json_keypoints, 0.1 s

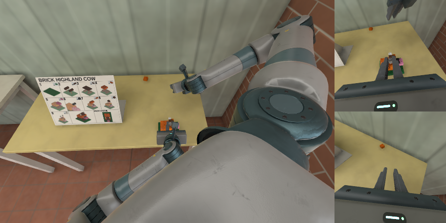R 522 -499 177, 70 -21 -68, -29 -96 0, 24. L 368 -319 122, 61 -54 -59, -66 -75 0, 14. Base. Head -43 55. Camera 106 -53 778, 42 -39 -82, -68 -73 0
{"right": {"points": [437.9, -473.7, 259.1, 528.4, -477.9, 177.4, 515.5, -520.4, 177.3]}, "left": {"points": [295.7, -254.8, 192.3, 357.1, -332.1, 121.9, 379.9, -306.4, 121.9]}, "base": [0.0, 0.0, 0.000], "head": [-0.751, 0.960]}

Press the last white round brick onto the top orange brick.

{"right": {"points": [437.9, -473.6, 259.0, 528.5, -477.8, 177.4, 515.6, -520.3, 177.3]}, "left": {"points": [295.4, -255.3, 188.6, 361.8, -326.8, 118.2, 375.0, -311.8, 118.2]}, "head": [-0.748, 0.960]}
